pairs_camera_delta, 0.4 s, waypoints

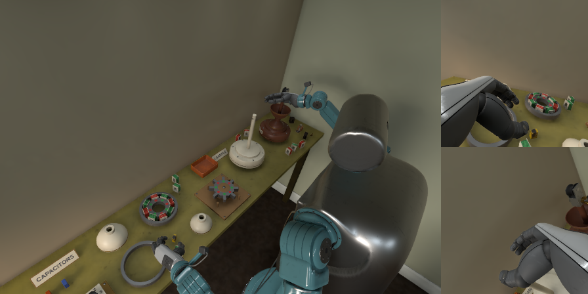R 232 -224 1196, -98 19 -6, -13 -39 91, 44, tips 15 18 124, 21 76 125, 4 77 125. L -166 331 864, 1 -2 100, 96 27 0, 40, tips 16 -21 124, 21 -74 125, 4 -78 125. Base. Camera 1733, 8 -75 -65

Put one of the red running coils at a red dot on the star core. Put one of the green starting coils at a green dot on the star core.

R: position x=-18 y=+44 z=+94 rotation rx=-3.2 ry=+12.9 rz=-0.6 grip=-19 thumb thumb_x=+0 thumb_y=+3 thumb_z=+0 index index_x=+0 index_y=-3 index_z=+0 middle middle_x=+0 middle_y=-3 middle_z=+0 | L: position x=+12 y=+65 z=+17 rotation rx=+0.9 ry=-4.7 rz=-1.0 grip=-10 thumb thumb_x=-1 thumb_y=+2 thumb_z=+0 index index_x=+0 index_y=-1 index_z=+0 middle middle_x=+0 middle_y=+3 middle_z=+0 | base forward=+0 left=+0 turn_left=+0.0
